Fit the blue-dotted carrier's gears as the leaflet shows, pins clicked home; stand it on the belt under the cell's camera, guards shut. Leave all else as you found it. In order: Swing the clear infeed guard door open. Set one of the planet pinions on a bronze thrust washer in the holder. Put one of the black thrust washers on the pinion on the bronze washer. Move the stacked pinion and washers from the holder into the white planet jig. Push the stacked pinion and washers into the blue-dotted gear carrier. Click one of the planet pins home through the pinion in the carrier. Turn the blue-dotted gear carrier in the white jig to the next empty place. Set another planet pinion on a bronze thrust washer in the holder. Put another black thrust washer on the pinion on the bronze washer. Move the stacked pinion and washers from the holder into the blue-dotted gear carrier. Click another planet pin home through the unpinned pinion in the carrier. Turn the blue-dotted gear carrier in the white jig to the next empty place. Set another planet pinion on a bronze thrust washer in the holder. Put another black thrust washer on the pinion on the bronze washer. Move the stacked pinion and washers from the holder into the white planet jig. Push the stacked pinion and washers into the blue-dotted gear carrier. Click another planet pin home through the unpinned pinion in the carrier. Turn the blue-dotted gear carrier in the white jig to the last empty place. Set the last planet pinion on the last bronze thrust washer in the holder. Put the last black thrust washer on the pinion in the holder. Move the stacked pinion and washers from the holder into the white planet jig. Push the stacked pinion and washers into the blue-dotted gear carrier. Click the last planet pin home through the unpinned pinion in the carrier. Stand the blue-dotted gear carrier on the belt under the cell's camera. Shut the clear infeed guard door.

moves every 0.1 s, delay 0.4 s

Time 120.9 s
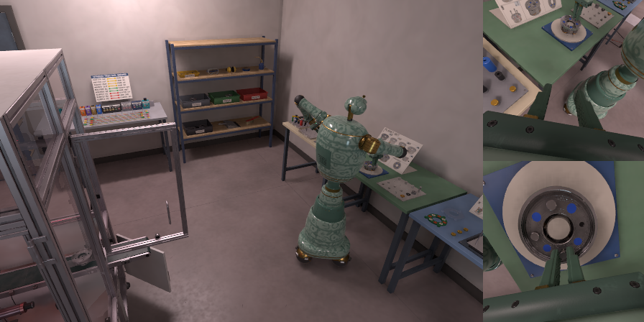C529 R787819807501600499594500534012e794749736 L687779885562565455442500419040e622692870

hold
hold
R498502502
R498499502
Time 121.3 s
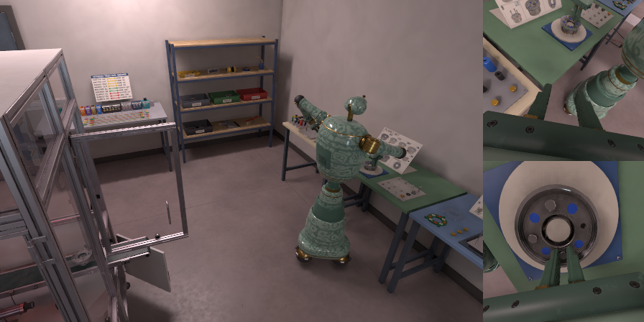C529 R787821807501600500594499534012e794750736 L687779885562565455442500419040e622692870

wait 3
R498499502501500501510
R498499502501500501507
R499499501
hold
